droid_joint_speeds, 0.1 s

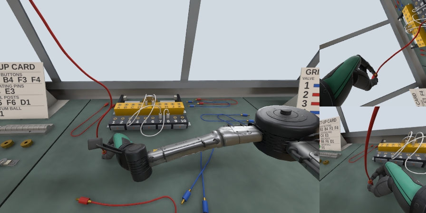R joints 96 18 -103 115 19 -57 137, 448 182 43, 4 69 -72, 100 0 5, 4, tips 15 32 124, 17 57 125, 7 45 63, -10 42 56, -22 42 51. L joints 131 50 -55 119 64 -102 -18, 456 204 514, 71 60 -36, -65 76 -1, 4, tips 15 -32 124, 16 -58 125, 7 -45 65, -10 -43 57, -22 -42 52. Torso joints 171. Base. Camera 191 -4 429, 81 -4 -58, -4 -100 1

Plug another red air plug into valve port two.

[0.50, 0.03, 0.17, 0.11, 0.62, -0.02, -0.12, 1.00, 0.000, 0.000, 0.000, 0.000, 0.000, 0.000, 0.000, 0.000, 0.000, 0.001, 0.013, -0.014, 0.000, 0.000, 0.000, -0.39, 0.11, 0.00, 0.02, 0.21, -0.07, 0.74, 1.00, 0.000, 0.000, 0.000, 0.000, 0.000, 0.000, 0.000, 0.000, 0.000, 0.000, 0.000, 0.000, 0.000, 0.000, 0.000, -0.002, 0.000, 0.000, 0.00]
